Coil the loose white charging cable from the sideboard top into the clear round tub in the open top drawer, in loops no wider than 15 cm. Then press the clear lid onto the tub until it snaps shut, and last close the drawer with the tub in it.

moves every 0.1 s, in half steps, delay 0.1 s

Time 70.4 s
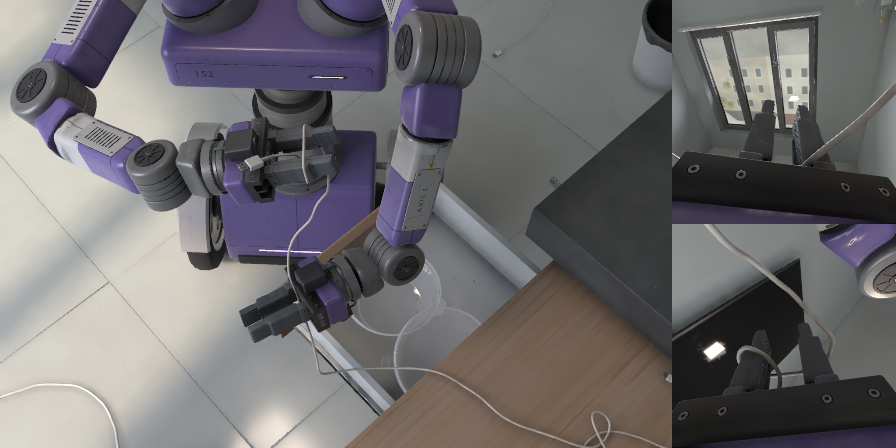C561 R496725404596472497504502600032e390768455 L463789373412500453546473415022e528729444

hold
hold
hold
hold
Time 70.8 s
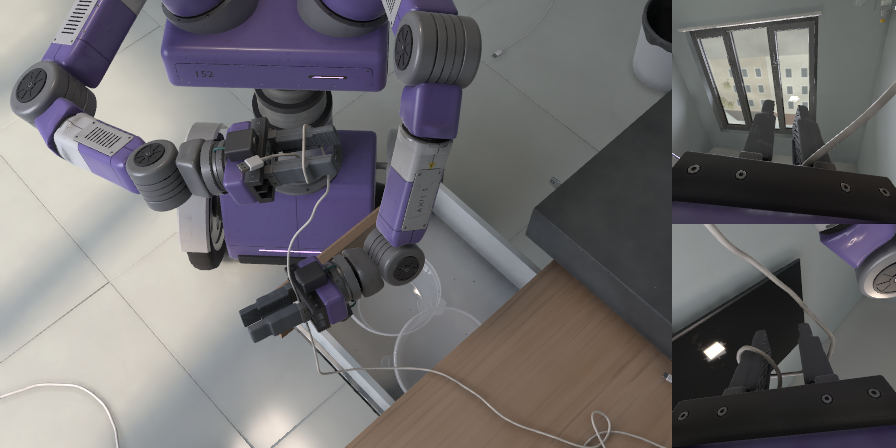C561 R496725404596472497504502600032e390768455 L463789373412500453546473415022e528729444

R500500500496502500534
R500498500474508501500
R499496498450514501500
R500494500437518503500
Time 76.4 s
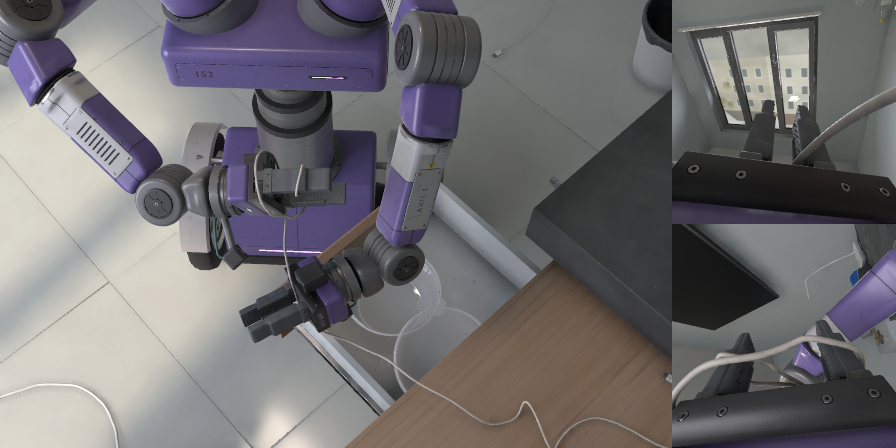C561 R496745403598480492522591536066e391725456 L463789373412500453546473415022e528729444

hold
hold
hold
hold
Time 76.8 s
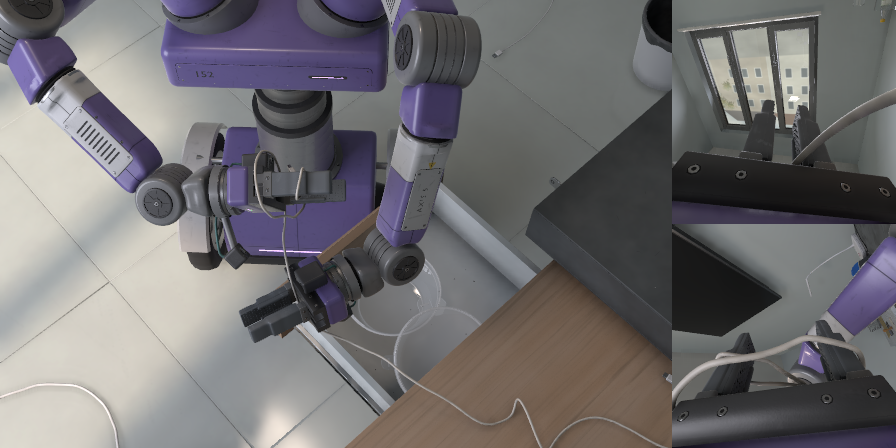C561 R496745403598480491522589540066e391725456 L463789373412500453546473415022e528729444

R501500497463510515500
R500498496426522530500e485476516
R499494494411524537500
R499494494411520537500
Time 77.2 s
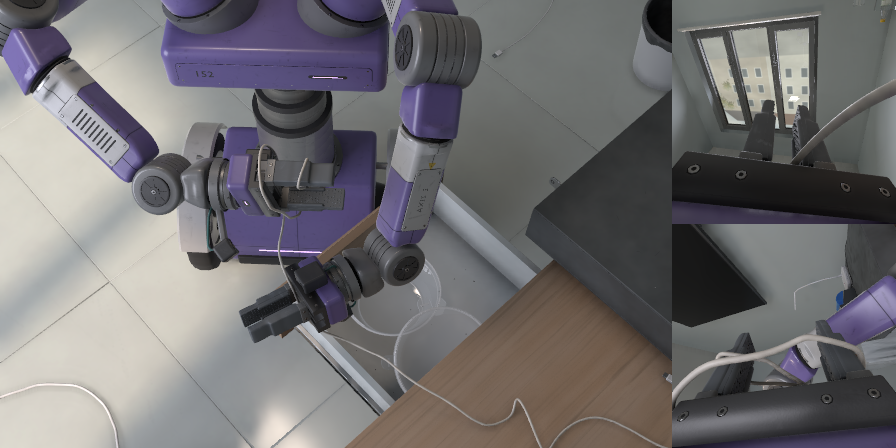C561 R496745402599489487511599505066e390722458 L463789373412500453546473415022e528729444

R499492494411514537500
R499486494411510537500
R499480498410504533500e489488514
R500478500409500527500
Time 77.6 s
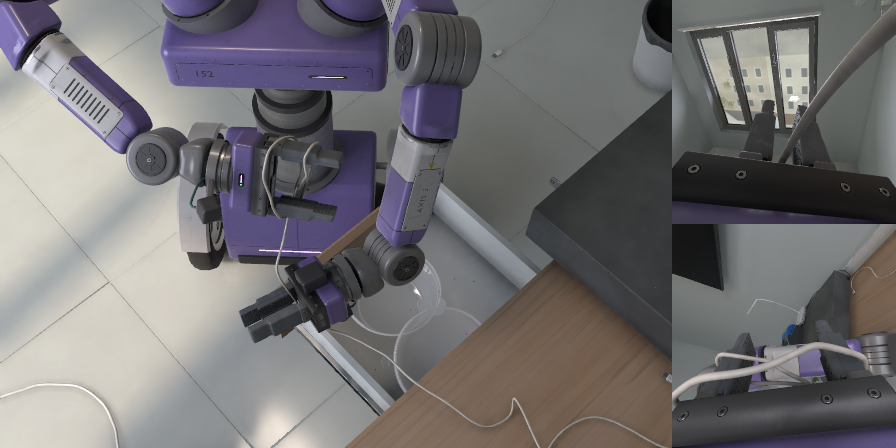C561 R496742401598504479484581443066e388716462 L463789373412500453546473415022e528729444

R499476498408496521500
R500474500408494521500
R500474500408494521500
R500474500408496521500
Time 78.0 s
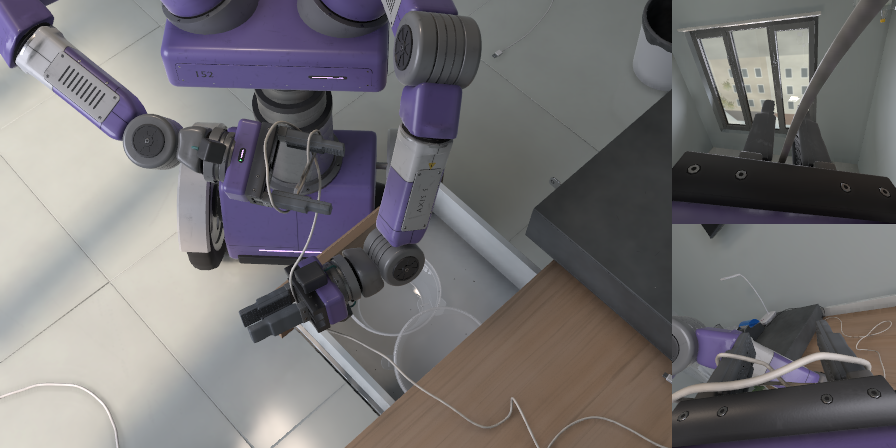C561 R496736401598505479478515404066e385718463 L463789373412500453546473415022e528729444

R500476500408496521500
R501476502409496522500
R500476500409496522500
R500476500409494522500
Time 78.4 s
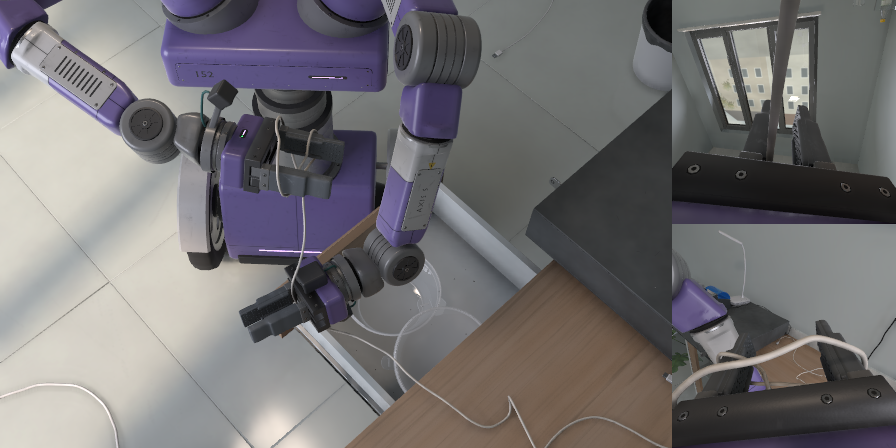C561 R496732401597505478482456412066e383720463 L463789373412500453546473415022e528729444

R500476500410494520500
R500474500410494520500
R500474500408496521500
R500476500409496522500
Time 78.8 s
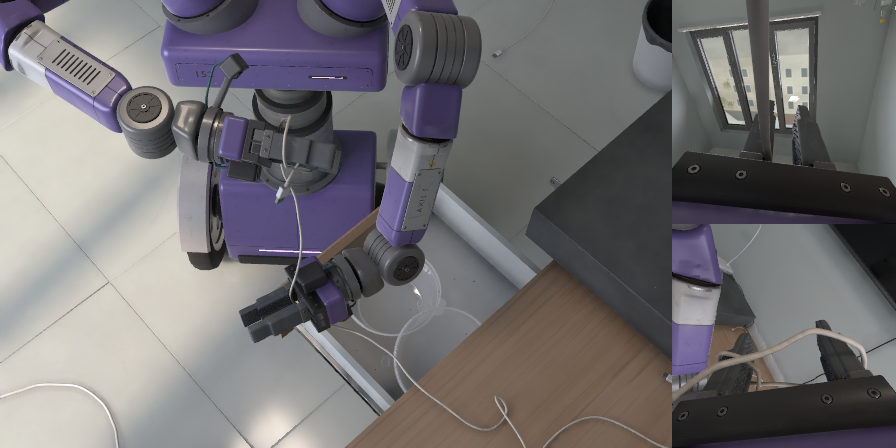C561 R496726401598505479495409459066e382722463 L463789373412500453546473415022e528729444

R500476500409496522500
R500474500409494522500
R500476500408494521500e499518494
R501478502414496520500e500522491
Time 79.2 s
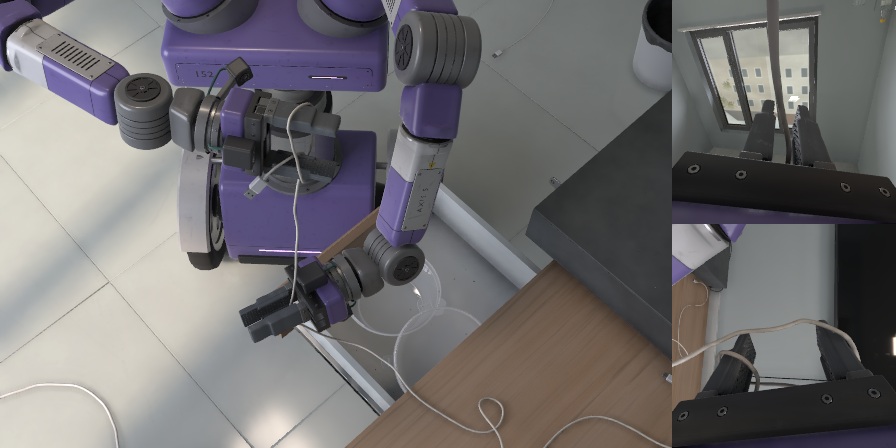C561 R496721401598505479511404526066e382723462 L463789373412500453546473415022e528729444

R500486500446498512500e500512496
Re503502497
R500500500498500501500
hold
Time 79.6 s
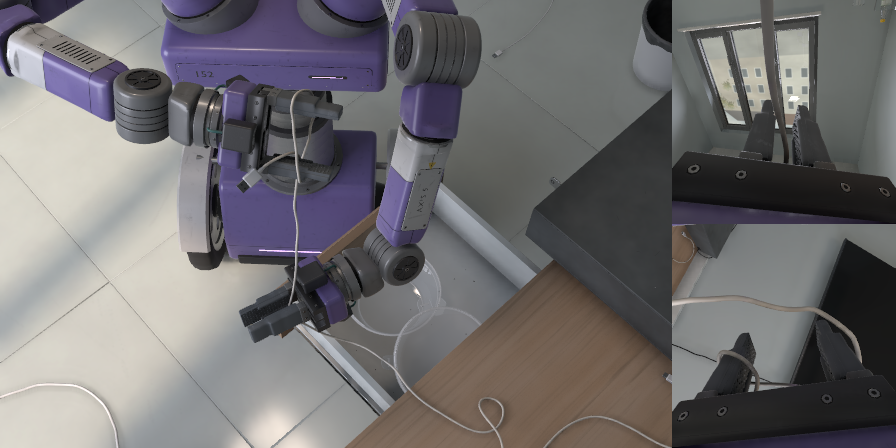C561 R496719401598505478516419556066e382726461 L463789373412500453546473415022e528729444

R500500500
hold
hold
R500516500502500499500 L500500500499500498510
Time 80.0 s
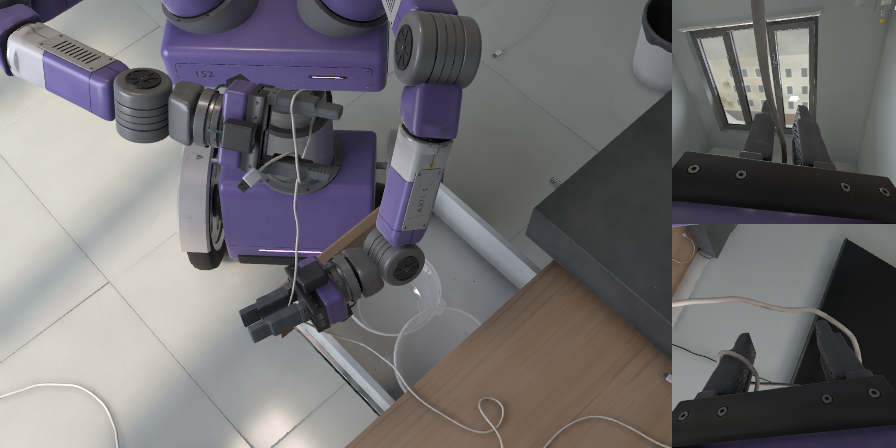C561 R496719401597505478517419556066e382726461 L463789373412500453546473415022e528729444

R500534500501498497500
R500550500500498496500
R500558500500498496500
R499562503
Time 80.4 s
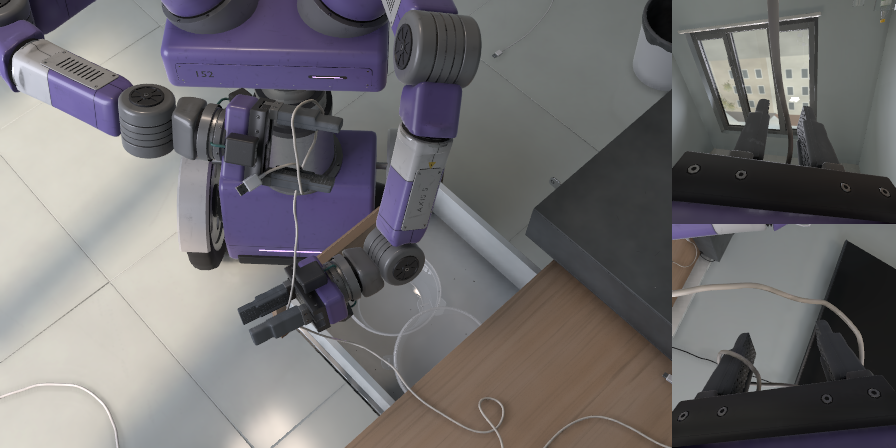C561 R496727401598503479514418555066e381732460 L463789373412500453546472415032e528728444

R499560503499498498500
R500554500498498496500
R501544502506498495500 L500500500500500500490
R501528502538500491500
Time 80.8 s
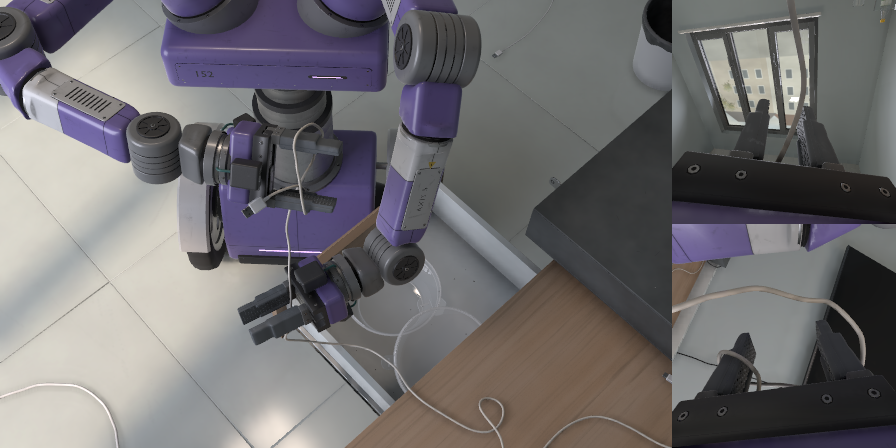C561 R496739401598500481511418556066e380743459 L463789373412500453546472415032e528728444

R500514500570500485500
R500508500586500482500
R499508498588500481500
R500508500588498481500
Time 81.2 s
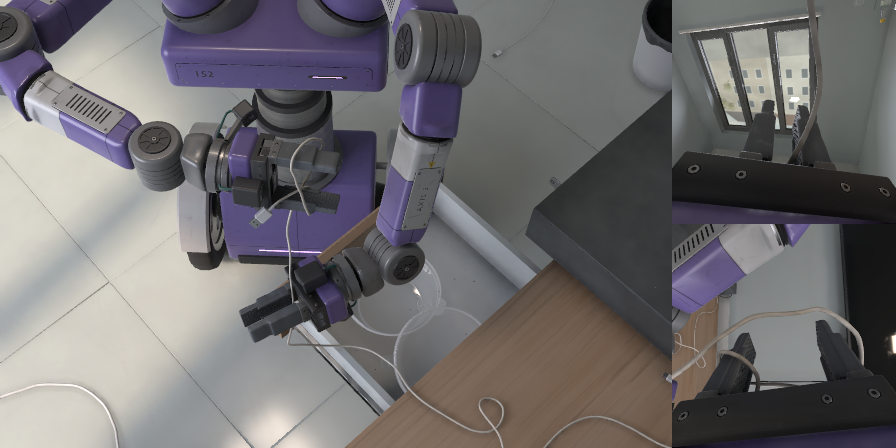C561 R496742402598500481502400508066e380743459 L463789373412500453546472415022e528728444

R500508500590498480500
R501508502590500480500
R501508502588500481500
R501508502588498481500
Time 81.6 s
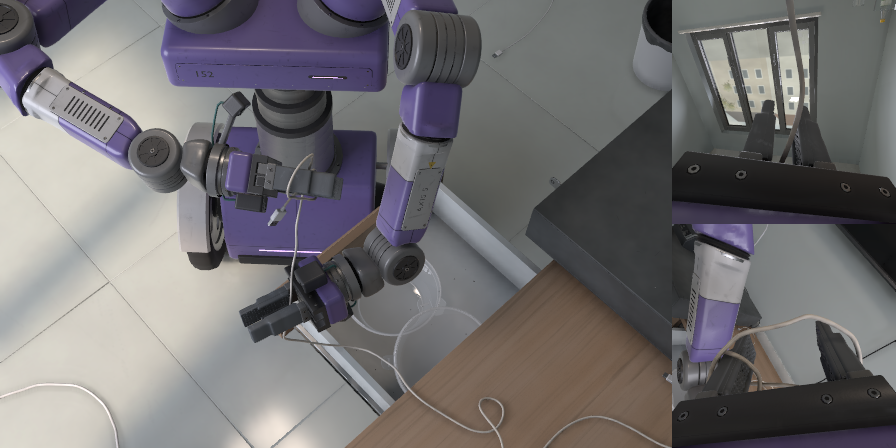C561 R496744402598499481489417445066e380739459 L463789373412500453546472415022e528728444

R500508500588498481500
R499508498588498481500
R500508500589498483500e506482499
R500508500589498483500e506484499
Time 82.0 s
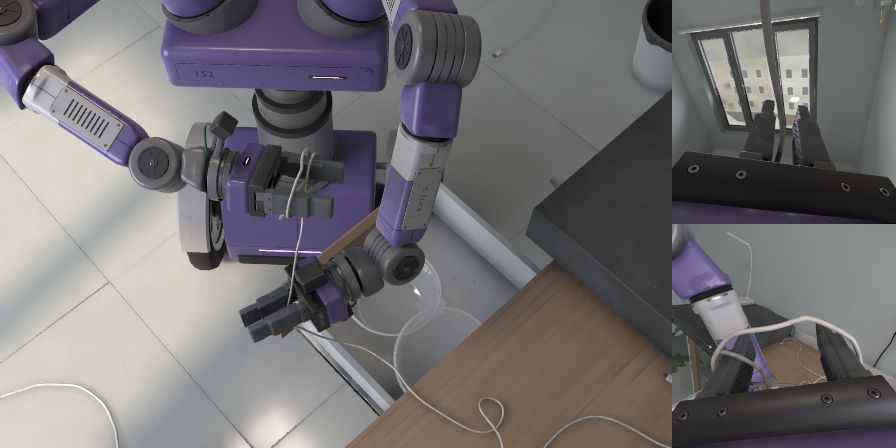C561 R496745402598498482482470406066e381734459 L463789373412500453546472415022e528728444

R500508500588498481500e509478500
R500508500590500480500e511474499
R501508502585498483500e511476499
R501504502553498491500
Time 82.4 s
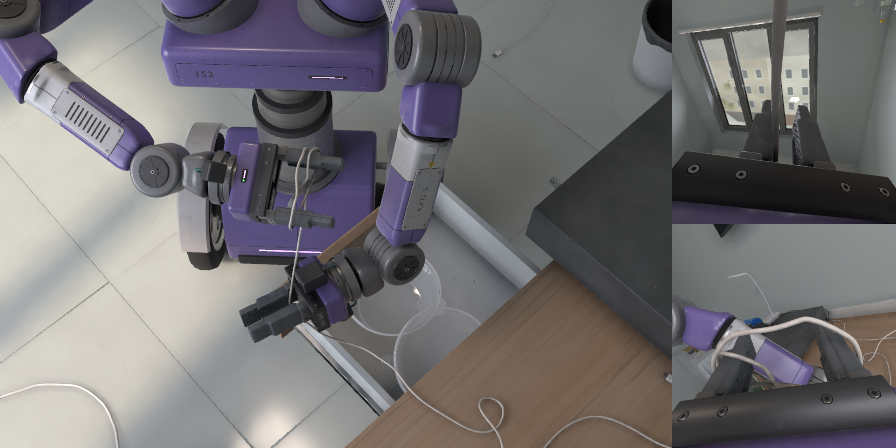C561 R496747402598498482484536408066e383730459 L463789373412500453546472415022e528728444

hold
R500500500
hold
hold
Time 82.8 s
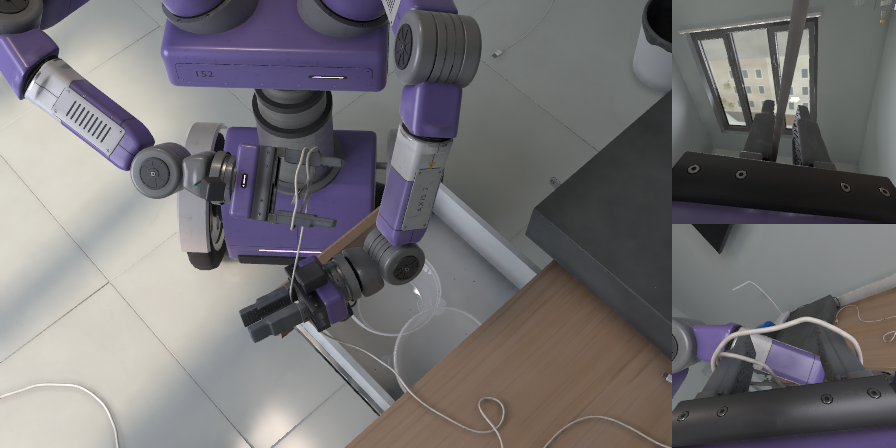C561 R496748402598498482485550415066e384728459 L463789373412500453546472415022e528728444

R500500500498500496500 L498498501500500500485
R499500503493498494500 L501494497497502499500
R501504517466494498500 L516472477481510493500
R506510532435492503500 L535448457465516486500
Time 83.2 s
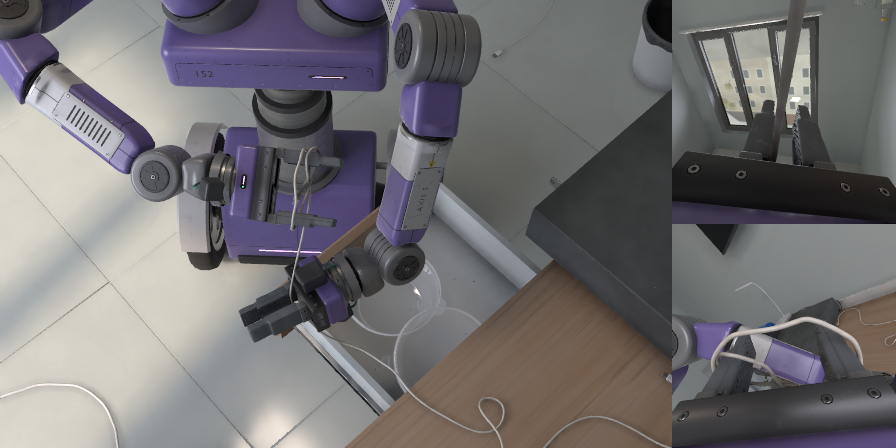C561 R496748402598495483487546412066e384730459 L463788373411500454544470415022e528728444

R508516536421490506500 L548430456455518479500
R505520531419488507500 L550420466453516480500
R504522522420488508500 L546416476452514482500
R503526516422488512500 L542418485454510482500
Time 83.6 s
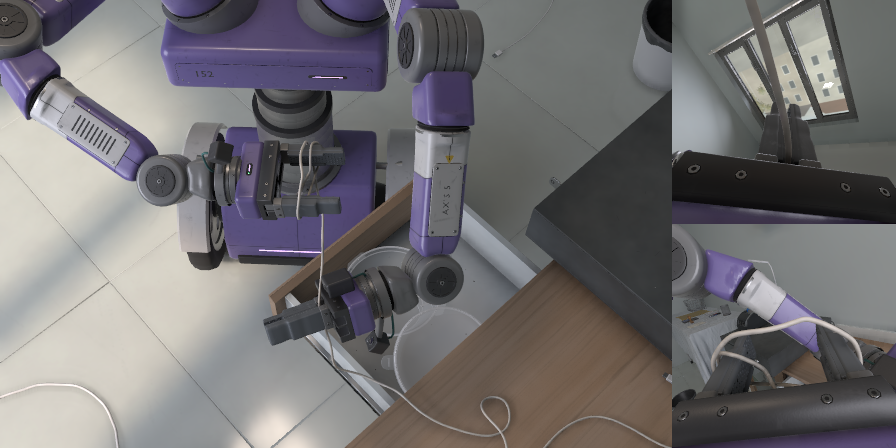C561 R498752410600493496495484401066e382738458 L474770364406500466526435428005e530727445

R502528510421490515500 L533420489458502480500
R500528504422490516500 L522420494460496481500
R499528498423492518500 L513426500465492481500
R498530492423492518500e505500497 L511428504468488479500
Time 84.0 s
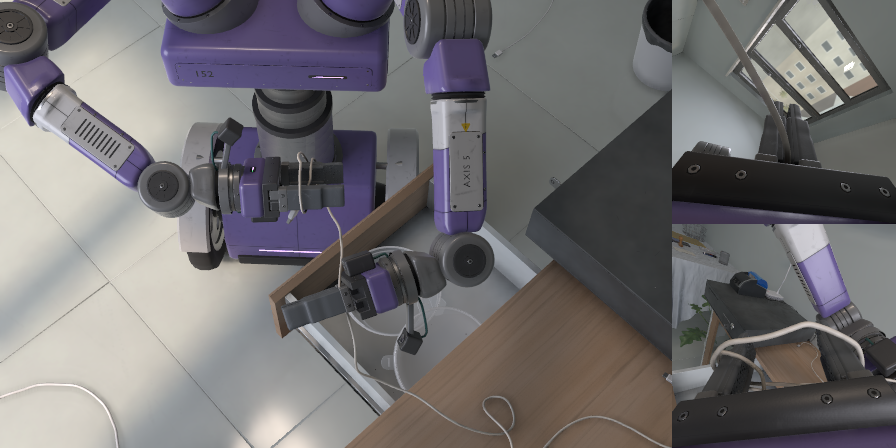C561 R498757411600503504505438422066e384739457 L480755363406503466516416448005e531719448

R495528485423494518500 L512434508472482478500
R494526478423496518500 L516440510477476475500
R493522470423500518500 L521448512486468474500
R493522466423500518500 L525456515493460475500
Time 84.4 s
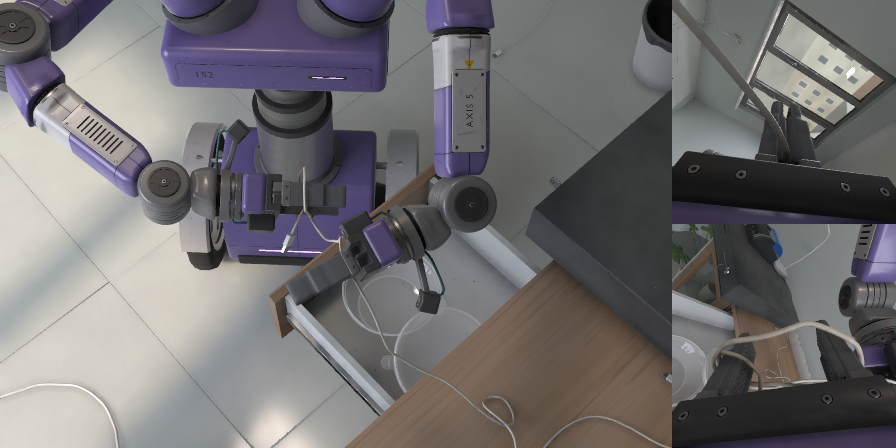C561 R497763407598517502517406469066e385738456 L483742365414512451506406466005e531702458

R491518462422500516500 L527466520495458476500
R492514460422500516500 L530474528498458477500
R491510456422500516500 L533484533504460480500
R490506454423500518500 L534492539506460484500
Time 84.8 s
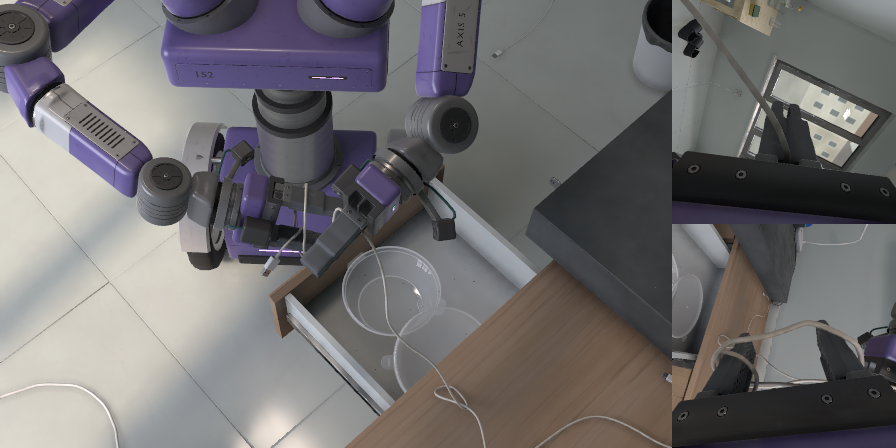C561 R495767399596526489528407525066e385739456 L489735370436524427499405470005e532685475

R489504452423502518500 L535502541508462488500
R489498452423502518500 L534512544509462491500
R489494452423502518500 L534524544510464493500
R490490454423502518500 L532534545511466495500
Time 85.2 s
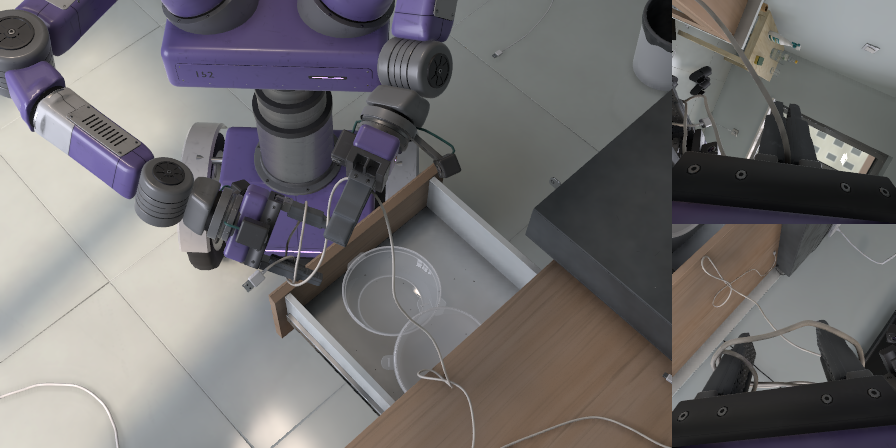C561 R493767389592527472539440570066e385742456 L496736379461533414501407464005e532677490

R491484456423500518500 L531542543511470499500
R490482460423500518500 L527550540508474503500
R492478464422502516500 L523558536508478507500
R493476470422502516500 L515564533508480512500
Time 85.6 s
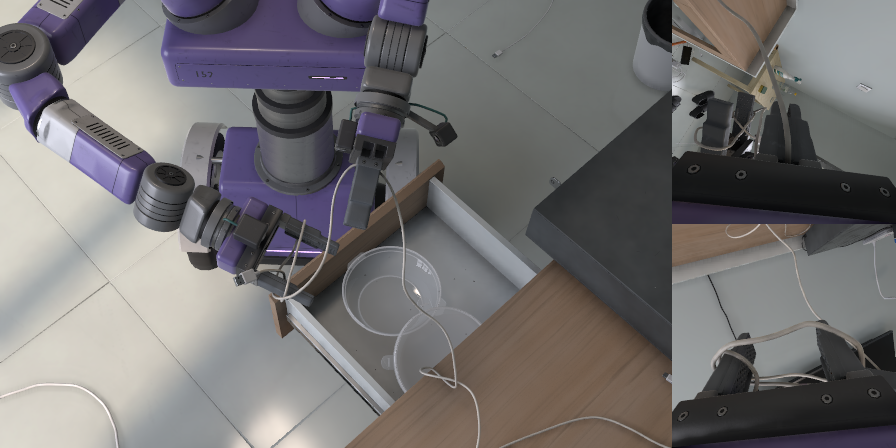C561 R491763380589518459543494590066e385748456 L502746388478539410509409459005e529674496

R496472478423500516500 L505568529507482521500
R499470483423498514500 L495574527505484531500
R499470487421496515500 L480580523506488541500
R499470494423492516500 L466582518508490551500
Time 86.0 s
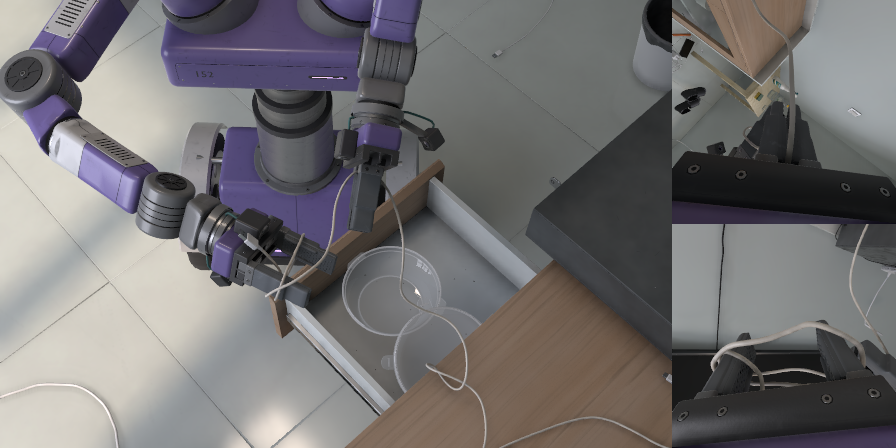C561 R491757375588501453540548578066e386762456 L502761395483539410531415457005e525675490

R503470505441488512500 L449576508507494558500
R506474517460484505500 L435568502504500562517e475556408
R507478525477480502500 L420560493503506569500
R507484530488478503500 L409554489505514577500
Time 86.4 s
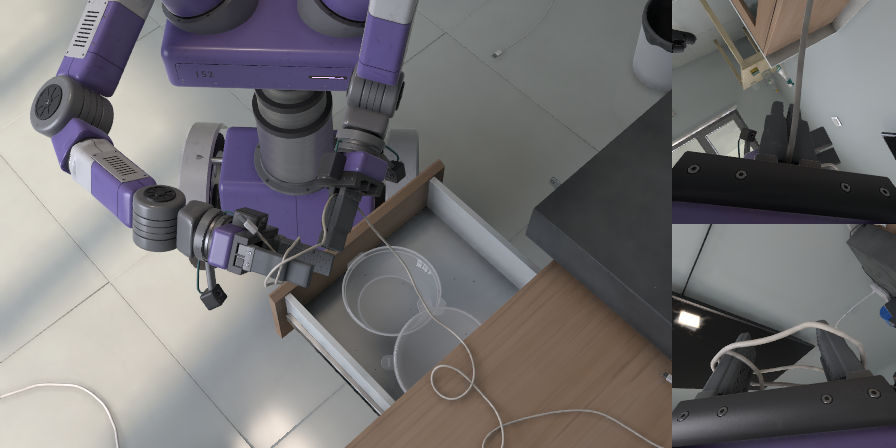C561 R491751378593490466529578556066e395778457 L488778396466531411568443454009e520688467

R510486535496478506500 L413544483508522578500
R511490537502482508500 L421534477509530571500
R510490540507488506500e489490501 L436524470507538558500
R510494540516492501500e483494506 L450520468504540547500
